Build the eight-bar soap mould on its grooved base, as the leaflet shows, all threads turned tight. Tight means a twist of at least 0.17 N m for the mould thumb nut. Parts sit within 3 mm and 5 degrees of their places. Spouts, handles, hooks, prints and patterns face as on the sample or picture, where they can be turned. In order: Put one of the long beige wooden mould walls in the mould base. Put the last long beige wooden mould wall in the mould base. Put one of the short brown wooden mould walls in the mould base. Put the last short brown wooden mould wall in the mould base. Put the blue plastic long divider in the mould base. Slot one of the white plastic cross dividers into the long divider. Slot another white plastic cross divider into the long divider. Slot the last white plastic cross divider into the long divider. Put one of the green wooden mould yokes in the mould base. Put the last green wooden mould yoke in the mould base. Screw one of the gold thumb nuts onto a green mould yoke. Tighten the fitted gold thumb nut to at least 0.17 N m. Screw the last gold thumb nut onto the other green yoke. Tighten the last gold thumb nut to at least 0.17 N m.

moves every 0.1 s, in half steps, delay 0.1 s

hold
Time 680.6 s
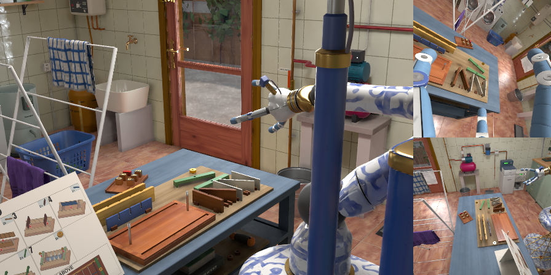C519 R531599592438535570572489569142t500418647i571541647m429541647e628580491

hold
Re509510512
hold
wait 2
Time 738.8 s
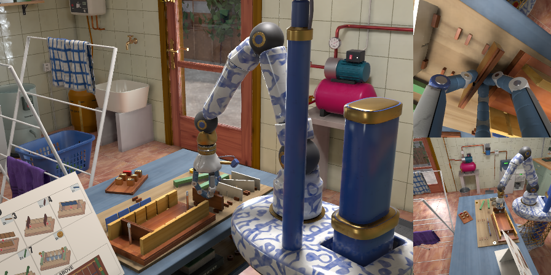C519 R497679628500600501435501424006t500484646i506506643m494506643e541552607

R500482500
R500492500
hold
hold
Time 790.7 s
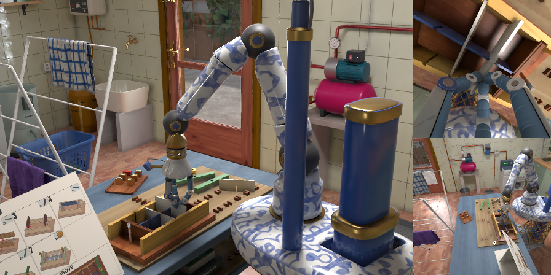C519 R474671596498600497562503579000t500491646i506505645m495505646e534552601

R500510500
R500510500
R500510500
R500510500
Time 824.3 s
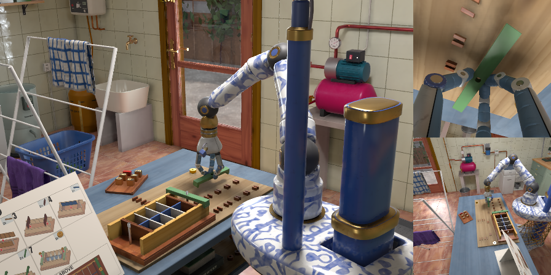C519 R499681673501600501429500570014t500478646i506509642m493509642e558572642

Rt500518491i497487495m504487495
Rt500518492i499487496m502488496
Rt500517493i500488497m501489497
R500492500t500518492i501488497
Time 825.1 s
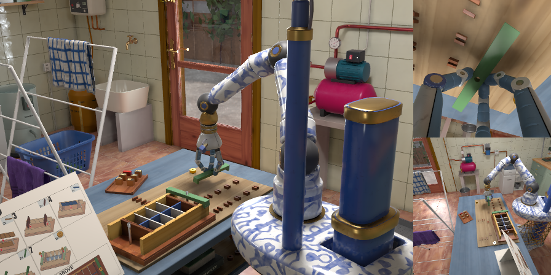C519 R499676673501600501429500570014t500477647i507508643m492508642e558570640

R496438491500498500500m505493496
R488442480500490500500i494492496m506492496
R480452466499484497500t500518493i493491495m507491495e501482478
R471466449499478497500t500518492i493491494m507491494e495484481
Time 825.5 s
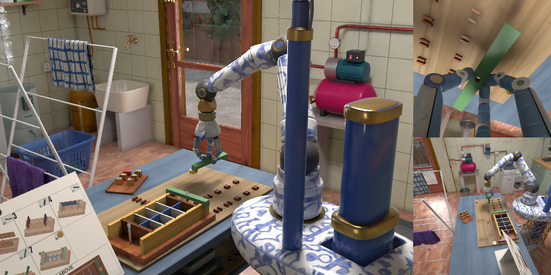C519 R497664670501600501426500567014t500477647i507509642m493509642e560565634

R464478437501472498500i493491494e487484482
R458488424501466498500t500516493i494491495m506492495
R453494416502462497500t500515493i495492496m505492496
R452498414500460496500i496492496m504493496
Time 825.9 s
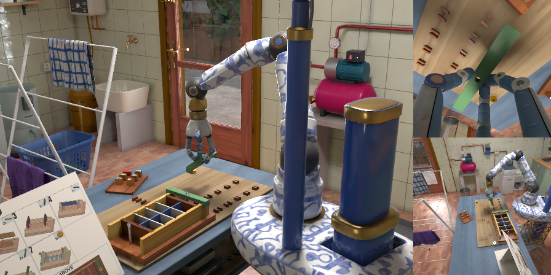C519 R489660656503600503413501550014t500477647i506509642m493509642e557561630

R452498414500460496500t500515494
R454498415499462497500i496493497m504493497e466502495
R454498415499462497500e464506498
R452498414500462496500e458508497
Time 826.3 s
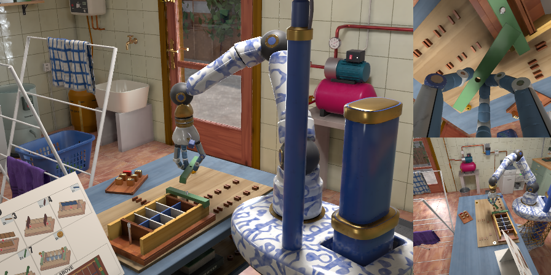C519 R480660638505600505403503524014t500477647i507509642m493509642e550560627

R451498415500462496500e452510496
R452498414500460496500t500513494i497492497m503493497e449512497
R454498415500460496500i498493497
R451496415497462496500t500512495m502493498
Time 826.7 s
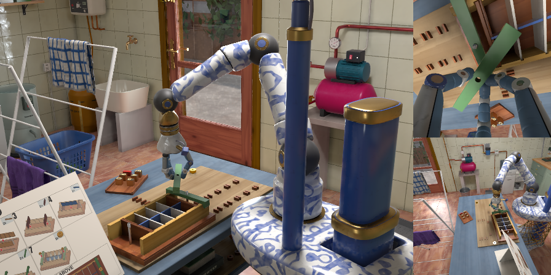C519 R470660620507600507400507495015t500478647i507510642m493509642e540562626

R452498414498462495500i498493498
R454498415498462495500
R452498414498462495500m503493497e434526486
R452498414498462495500e432530482
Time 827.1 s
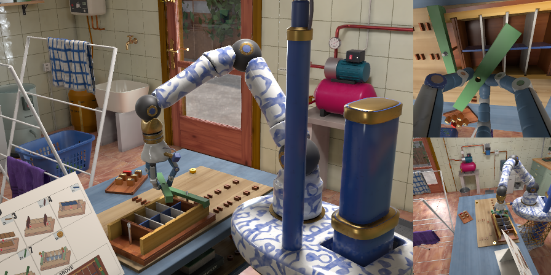C519 R460659602509599509406511468015t500478647i507510643m493509643e527566624

R453498416500462496500e430532477
R454498415498462495500m502494497
R454498415498462495500
R455502417498462495500i499494498m501494498
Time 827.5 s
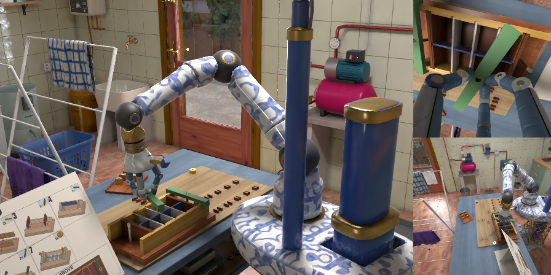C519 R450659583511599511419515443015t500478647i507510643m492510642e512573619

R457506421497464496500
R464514434497470496500t500513494i498493497m503493497
R472522448499478497500
R481528464499484497500t500514494i496492497m504493497
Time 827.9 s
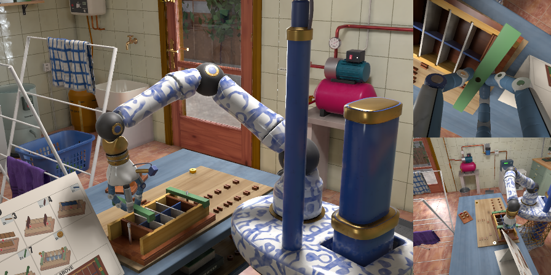C519 R442661568512599512435517426015t500478647i507510642m492510642e499580609

R488528477498490499500i496492496m505492496e477528492
R494524490t500515493i495491496
R498518499
R502508501
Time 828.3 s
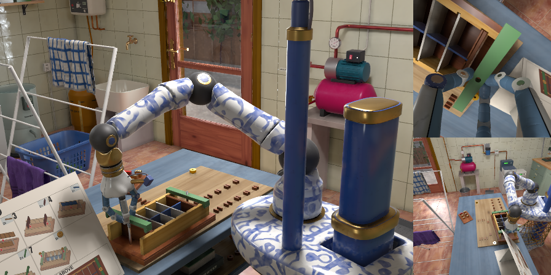C519 R440666564512598513440517422015t500478647i507510642m493510642e494586606

hold
R500500500
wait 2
R501500503502500501500
R501502503
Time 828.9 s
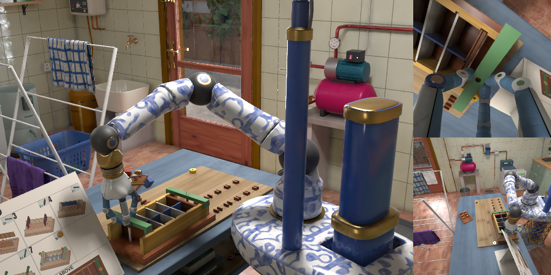C519 R440667564512599513440517422015t500478647i507510642m493510642e494586606

R502504501502500501500
R502506501502500501500
R500506500
R500506500
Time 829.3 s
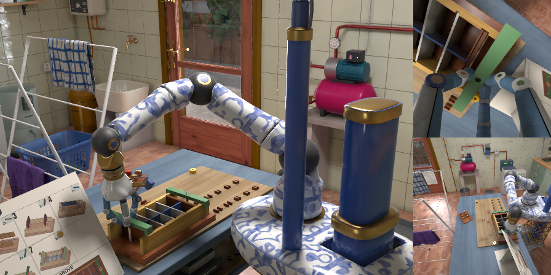C519 R440668564511598514440518422015t500478647i507510642m493510642e494586606

R500506500
R500506500
hold
hold
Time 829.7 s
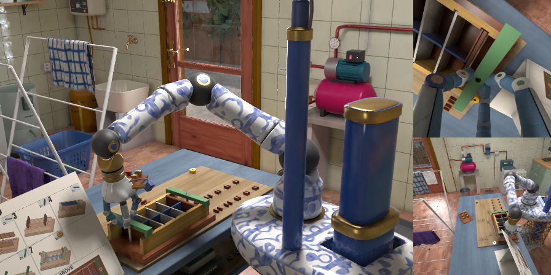C519 R440669564511598514440518422015t500478647i507510642m493509642e493586606

hold
R500500500
R500504500
R500508500
R500510500
R500512500
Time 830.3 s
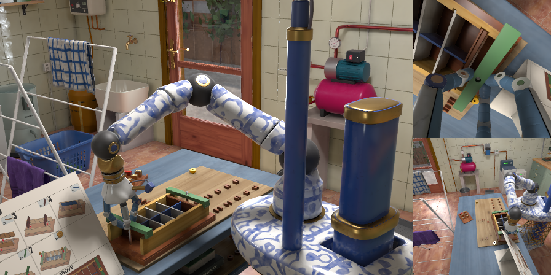C519 R440671564511598514440518422015t500478647i507510642m493509642e493587606

R500512500
R500510500502500501500
R500508500
R500506500
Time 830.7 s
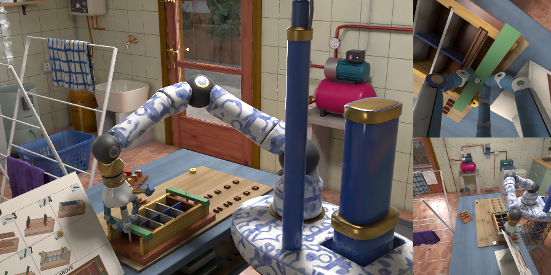C519 R440673564511598515440518422015t500478647i507510642m493509642e492587606

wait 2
Rt500508497i498496498m502496498
Rt500501500i499500500m501500500
Rt500499500i501500500m499500500
R502502501t500499500i502501500m498501500
Rt500498499i503501500m498501500
Rt500498499i503501500m497501500
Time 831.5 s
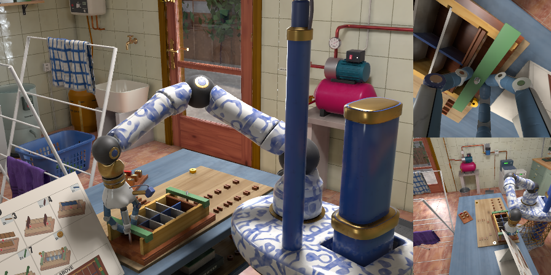C519 R440674564511598515440518422018t500475647i507510642m492510642e492588606

Rt500497499i503501500m497501500
Rt500498500
Rt500501500i507501502m494501502
Ri509501503m492501503
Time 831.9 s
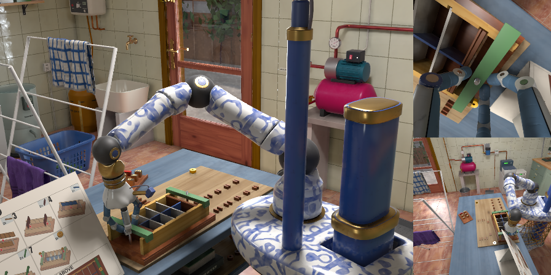C519 R440674564511598515440518422023t500473646i510512642m489511642e492588606

Ri509501504m491501504
Ri507501503
Rm496501502
R500498500
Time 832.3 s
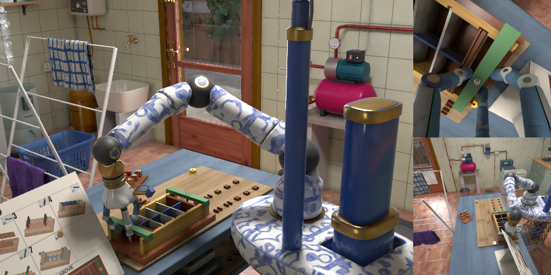C519 R440674564511598515440518422032t500474646i519513646m480512646e492588606

R500494500
R500486500t500499500i502501500m498501500
R500474500
R501462503
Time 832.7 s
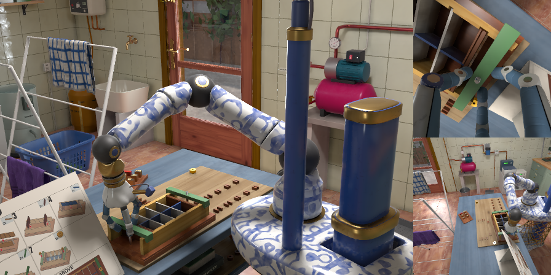C519 R440672564511598515440518422035t500474646i522513647m479513647e493587606

R503454506i501500500m499500500
R509452521498496499500e520480518
R514458540498492499500e528480532
R519470561496490500500
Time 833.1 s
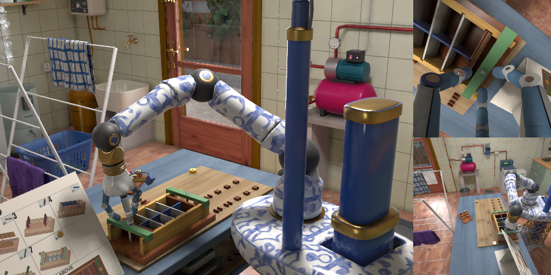C519 R441664566511598514441518421037t500473646i523514647m477514647e496583607

R525486578496486500500
R529498596496484500500
R533506605496482500500e558492569
R533508608496482500500e559498570
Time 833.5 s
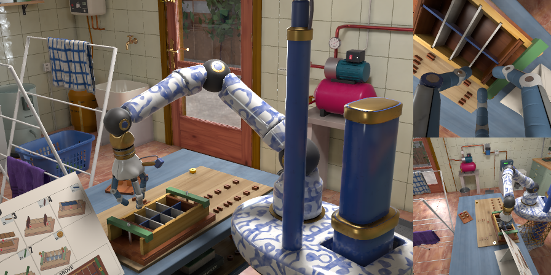C519 R445660582509599512449515416037t500473646i523513647m477514647e505578618

R535510609496482500500
R533510608496480500500
R533510608496480500500
R533512608497482501500e562510553
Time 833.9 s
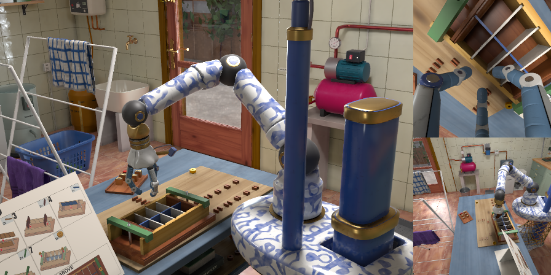C519 R452662605507599510461512409037t500473646i523513647m477514647e519578632

R533512608497482501500e561516550
R533510608497482501500e560518545
R532510610497480501500
R533510608497480501500
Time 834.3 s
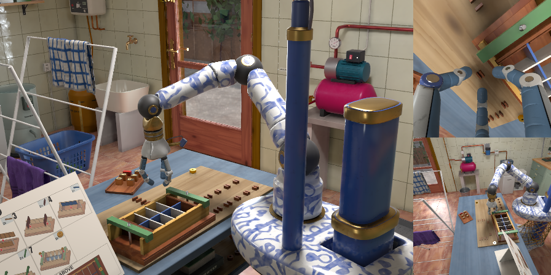C519 R459665628505600508474509404037t500473646i523513647m477513647e532581643

R535510609497482501500
R535510609496482503500e549528535
R533510608496482503500e546534533
R532512610497480501500e539534529
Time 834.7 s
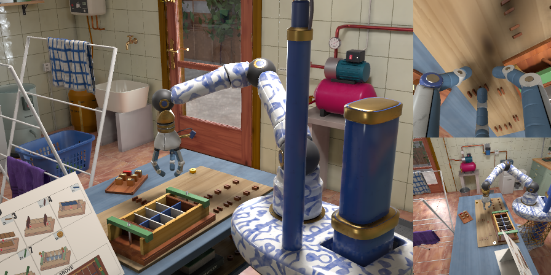C519 R466667650503600505487506401037t500473646i523513647m477513647e543586650

R533512608499480502500e533532523
R533510608499480502500e529532521
R535510609498482503500e525536521
R533512605498482503500e517538519
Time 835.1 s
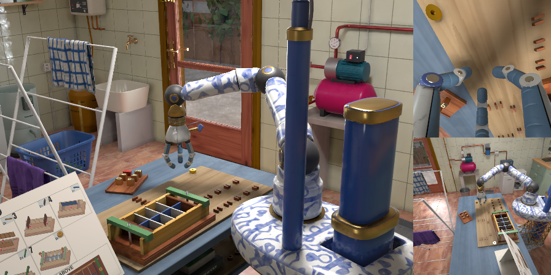C519 R473669673502600503501503400037t500473646i523513647m477513647e551593656

R534514604499482502500e509540517
R529520592499482502500
R521528576499486502500
R514532556501490503500
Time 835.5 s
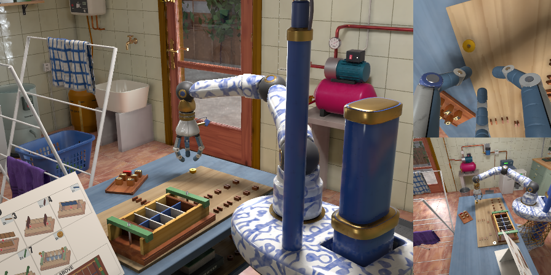C519 R479672695500600500514500401037t500473646i523513647m477513647e553602659

R509534537502494501500
R506530522502496501500
R500522509
R499514502
